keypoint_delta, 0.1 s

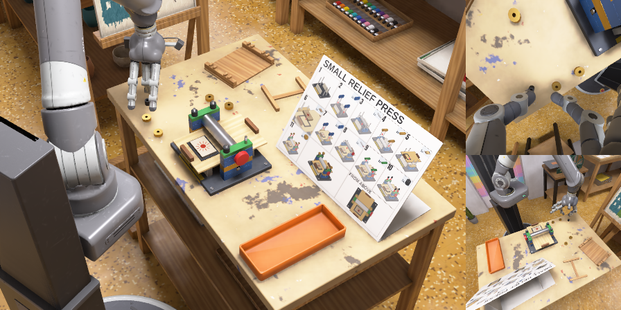R -241 1190 1485, 0 100 -1, -13 -1 -99, 27, tips 0 -26 176, 30 124 157, 0 24 178, -30 124 157. Base. Camera 1305, 0 71 71, 100 0 0

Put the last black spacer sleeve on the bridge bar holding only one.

R479529528495499507503500498t500500500i500500500m500500500r500499501 B500500500
